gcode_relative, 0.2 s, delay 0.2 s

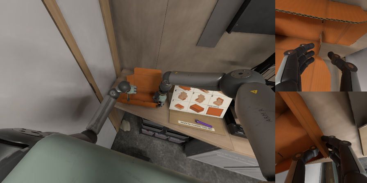R 585 -26 54, 2 9 -100, -34 -93 -9, 8, tips 0 -5 140, 23 9 143, 0 20 146, -23 12 146. L 627 219 101, 59 4 -81, -15 99 -7, 36, tips 0 28 145, 23 -27 146, 0 -26 146, -23 -26 146. Base. Camera 127 22 718, 62 17 -77, 26 -97 0

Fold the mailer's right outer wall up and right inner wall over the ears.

T1 G91 G1 X0.0 Y0.0 Z0.0 A0.0 B0.0 C0.0 S0.1
T2 G91 G1 X-15.1 Y3.8 Z3.0 A-4.1 B-0.1 C6.5 S39.1
